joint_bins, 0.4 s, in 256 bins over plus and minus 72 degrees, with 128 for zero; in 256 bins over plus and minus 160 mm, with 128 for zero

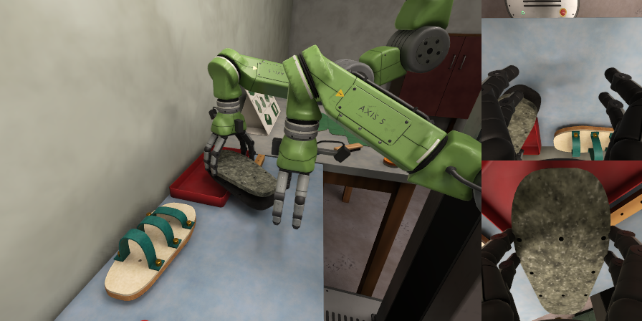R joints -19 -9 61 49 135 129 -81, 484 -51 878, -3 1 -100, -58 -81 1, 110, tips 18 -63 147, 18 63 147, -18 65 147, -18 -65 147. L joints -20 -43 48 110 63 -151 -9, 296 119 902, 0 0 -100, 3 100 0, 107, tips 19 61 146, 18 -62 147, -18 -62 146, -18 61 147. Torso joints 762. Base. Camera 285 569 1224, 23 -85 -47, -96 -27 2

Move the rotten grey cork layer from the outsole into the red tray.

112 128 128 127 129 126 117 193 128 128 128 128 128 127 128 128 128 128 128 128 128 128 128 128 128 128 128 219 128 128 128 128 128 128 128 128 128 128 128 128 128 128 128 128
